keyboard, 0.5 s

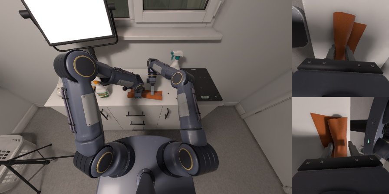R 50 629 462, 0 75 -66, 0 -66 -75, 52. L -54 641 450, 0 96 26, 0 -26 96, 32. Base. Head 0 56. Camera 664, 0 83 56, 100 0 0

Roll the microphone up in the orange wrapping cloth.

R> r2 s6 i36 z10 L> d1 r6 w6 k33 x5
